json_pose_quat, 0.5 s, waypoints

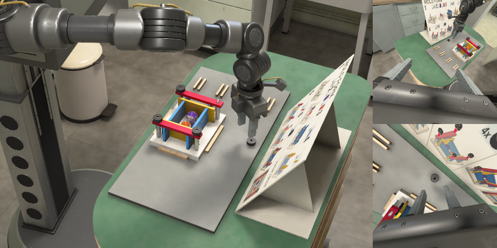R 629 -92 82, 0 0 -100, 69 -73 0, 43. L 510 371 294, 43 -68 -59, -85 -53 0, 110. Base. Camera 821 -1314 1246, -21 70 -68, 96 28 -1
{"right": {"position": [0.629, -0.092, 0.082], "rotation": [0.001, -0.930, -0.369, 0.001], "gripper": 0.043}, "left": {"position": [0.510, 0.371, 0.294], "rotation": [0.218, 0.780, -0.431, 0.397], "gripper": 0.110}, "base": [0.000, 0.000, 0.000]}

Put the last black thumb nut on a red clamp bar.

{"right": {"position": [0.643, -0.083, 0.051], "rotation": [0.001, -0.800, -0.599, 0.002]}, "left": {"position": [0.510, 0.370, 0.295]}}
